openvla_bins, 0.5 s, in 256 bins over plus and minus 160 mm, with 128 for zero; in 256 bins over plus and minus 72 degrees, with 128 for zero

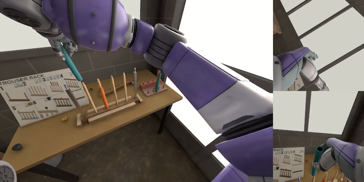R -281 -141 359, -42 54 73, 6 -79 61, 17, tips 15 30 125, 23 63 125, 7 62 126, -10 42 56. L -407 -179 167, 24 -69 68, 97 16 -18, 96, tips 15 12 123, 21 -106 124, 4 -106 125, -13 -107 122. Base. Head -27 40. Camera 561, 0 -76 -65

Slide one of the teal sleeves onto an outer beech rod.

128 133 131 128 128 128 6 128 128 128 128 129 128 128 128 128 128 129 128 128 128 128 128 128 128 255 128 128 128 128 128 128 128 128 128 128 128 128 128 128 128 128 128
